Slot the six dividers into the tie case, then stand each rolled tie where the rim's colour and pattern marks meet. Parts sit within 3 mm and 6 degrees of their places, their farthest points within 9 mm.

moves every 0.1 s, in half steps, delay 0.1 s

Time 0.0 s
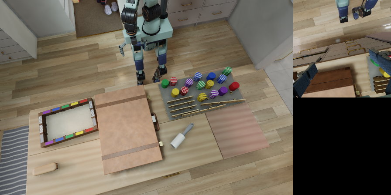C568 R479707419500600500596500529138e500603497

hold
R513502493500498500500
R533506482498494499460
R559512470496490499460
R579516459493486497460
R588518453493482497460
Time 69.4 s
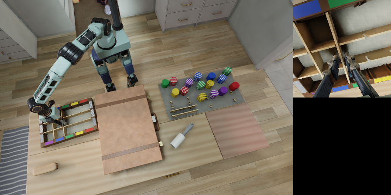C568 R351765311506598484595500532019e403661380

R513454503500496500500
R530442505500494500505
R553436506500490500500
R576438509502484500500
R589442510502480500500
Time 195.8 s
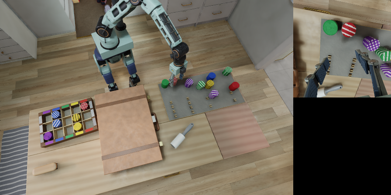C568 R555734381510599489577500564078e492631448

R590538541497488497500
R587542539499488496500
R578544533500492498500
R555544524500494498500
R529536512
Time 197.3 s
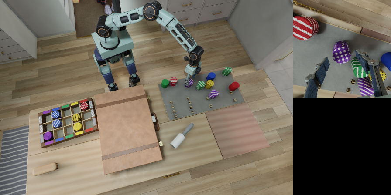C568 R583756393512599488569500572078e509654448

R500508500
hold
hold
hold
R500500500500500500471
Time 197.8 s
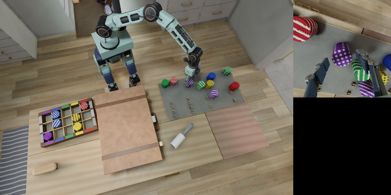C568 R583759393512599488569500572078e509655448

hold
hold
hold
hold
hold
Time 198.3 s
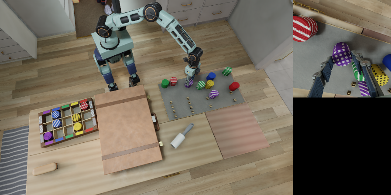C568 R583759393512599488569500572054e509655448

R500496500500500500494
R500478500
R500456500e492484508
R500432500e488474509
R496418499e481466508
R473422492500502500500
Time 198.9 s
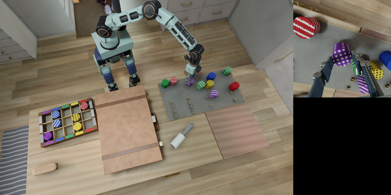C568 R583750393512599488569500572053e507651449

R445438482500506500500
R420450475500508500500
R407454472500508502500
R403458469500510502500
R400460468500510502500
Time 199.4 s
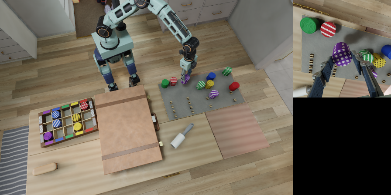C568 R567733388512598487573500569053e496634451

R400462468500510502500e448452504
R398462466500512502500
R400464468500512502500
R402464467500512502500
R400466466500512502500
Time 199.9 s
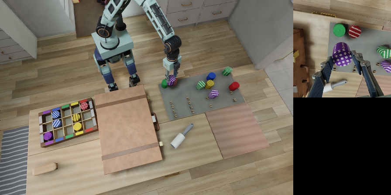C568 R539722380511598486579500561053e479620452

R400466466500514502500
R397468464500514502500e451474499
R400470466500514502500
R400472466500516502500
R399476464500518502500
